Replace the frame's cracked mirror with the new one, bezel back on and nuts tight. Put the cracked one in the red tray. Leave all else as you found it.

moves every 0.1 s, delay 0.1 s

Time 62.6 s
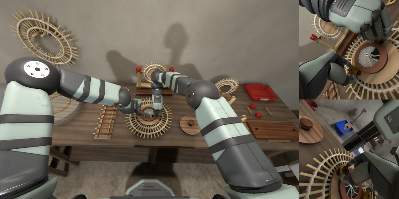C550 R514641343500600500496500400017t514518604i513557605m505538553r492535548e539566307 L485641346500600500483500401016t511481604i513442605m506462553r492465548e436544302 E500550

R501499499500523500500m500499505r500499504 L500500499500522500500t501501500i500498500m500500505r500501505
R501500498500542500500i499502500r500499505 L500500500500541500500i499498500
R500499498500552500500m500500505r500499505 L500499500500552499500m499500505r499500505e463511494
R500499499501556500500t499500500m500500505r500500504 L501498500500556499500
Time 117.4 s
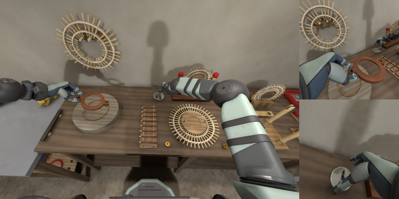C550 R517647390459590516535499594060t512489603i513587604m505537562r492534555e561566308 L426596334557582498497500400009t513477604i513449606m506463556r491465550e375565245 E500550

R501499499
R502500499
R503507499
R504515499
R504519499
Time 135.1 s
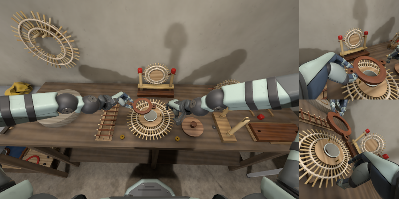C550 R530630334494600500447496585034t513506604i513570605m505537562r492534556e592535285 L483620342571570499498500400008t512477605i513450605m506463553r491464547e396555285 E500550

R510499496500490495500t500504500i500496500 L518528501500499498500
R506498497500493497500t500504500 L507529500t502492498i501508498
R503499498500497498500t500501500 L500525499t502495499i501505499
R501499498500499499500t500505500i500494500m500500499r500500499 L499518499m500500501r500501501
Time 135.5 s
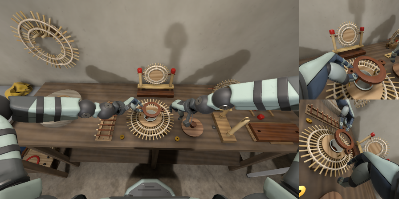C550 R534630333499600500437499577028t513510604i513566605m505537562r492534556e594535283 L489630343573569499499500400008t512477605i513450605m506463553r491464547e400561291 E500550

Rt500501500i500499500m500500501 L500512499m500500502r500501502
Rt500502500i500499500m500500501 L500508498
Ri500503500m500500501 L500505498
Rr500500501
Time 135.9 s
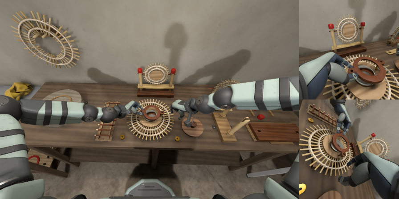C550 R534630332500600500436500577024t513513604i513564605m505536562r492534555e594535283 L490637343572569500499500400009t513477605i513449606m506463555r491465549e401565293 E500550

hold
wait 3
R499500499
hold
hold
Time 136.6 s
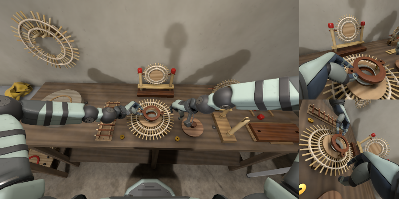C550 R534630332500600500436500577025t513513604i513566605m505536563r492534556e594535283 L489637343572569500499501400009t513477605i513449606m506463555r491465549e401566293 E500550

hold
L498500500
L496501501500500499500
L495502501
L496502500499500499500
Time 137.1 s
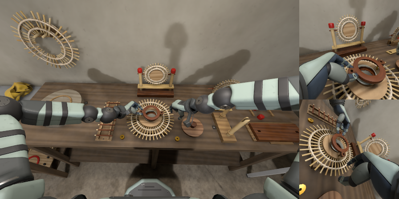C550 R534630332500600500436500577025t513513604i513566605m505536563r492534556e593535283 L489637344573569500499501400009t513477605i513449606m506463555r491465549e401566292 E500550

L498501500
hold
L500499499
hold
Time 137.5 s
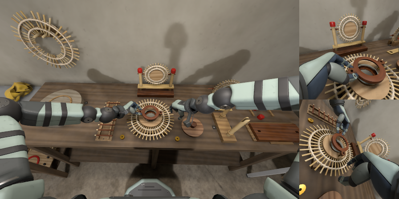C550 R534630332500600500436500577025t513513604i513566605m505536563r492534556e594535283 L488638344573568499499500400009t513477605i513449606m506463555r491465549e400567292 E500550

hold
L500500499
L500501499
L501502499
L501502499
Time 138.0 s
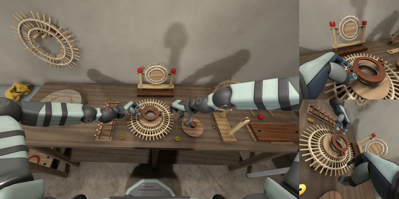C550 R534630332500600500436500577025t513513604i513566605m505536563r492534556e594535283 L488638344573568499499500400009t513477605i513449606m506463555r491465549e401567292 E500550

L500502499
L499501499500500501500
hold
L499499498
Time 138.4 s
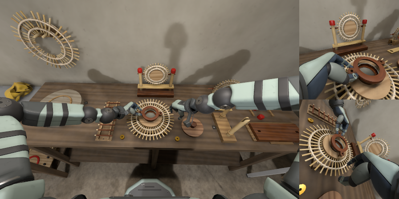C550 R534630332500600500436500577025t513513604i513566605m505536563r492534556e594535283 L487639344573569499499499400009t513477605i513449606m506463555r491465549e401567292 E500550

L500500498
L501500498
hold
L502499499
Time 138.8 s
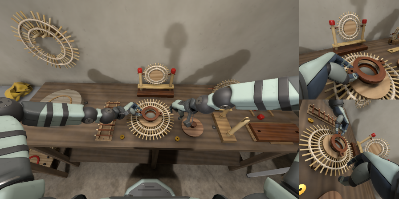C550 R534630332500600500436500577025t513513604i513566605m505536563r492534556e594535283 L488640344573569499499499400009t514477605i513449606m506463555r491465549e401567293 E500550

L502500500501500501500
hold
L500500500
L499500501
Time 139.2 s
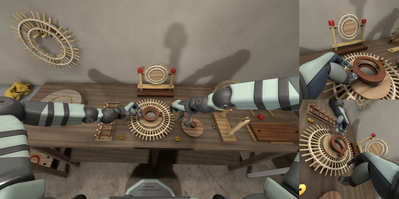C550 R534630332500600500436500577025t513513604i513566605m505536563r492534556e594535283 L488640344572569499499500400009t513477605i513449606m506463555r491465549e402567293 E500550

L499501500
L499502498
L500503497
L500503498
